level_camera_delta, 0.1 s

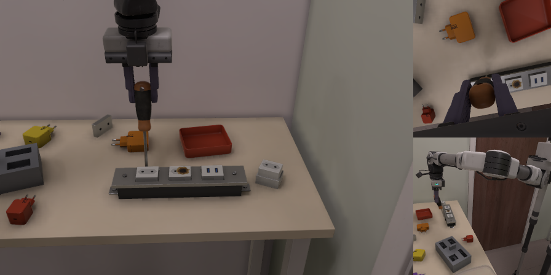R -112 309 643, 0 100 5, 100 0 6, 29. Base. Camera 474, 1 53 85, 100 -2 0

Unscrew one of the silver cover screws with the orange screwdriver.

R500494484483500499494 B500500500
